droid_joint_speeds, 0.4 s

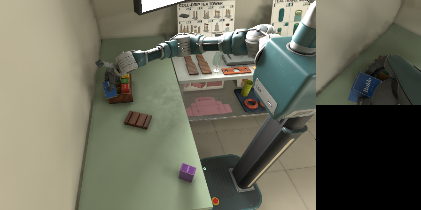R joints 60 43 -57 84 26 -94 114, 675 -308 149, 35 9 -93, 22 -98 -1, 41, tips 15 18 124, 23 74 125, 6 74 125, -10 41 57, -21 40 52. Torso joints 706. Base. Camera 544 430 787, -10 -66 -74, -99 15 0

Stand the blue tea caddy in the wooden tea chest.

[0.02, 0.06, 0.09, -0.08, -0.01, -0.27, 0.26, 0.73, 0.000, 0.000, 0.000, 0.000, 0.000, 0.000, 0.000, 0.000, 0.000, -0.002, 0.002, -0.003, 0.000, 0.000, 0.000, 0.000, 0.000, 0.000, 0.000]
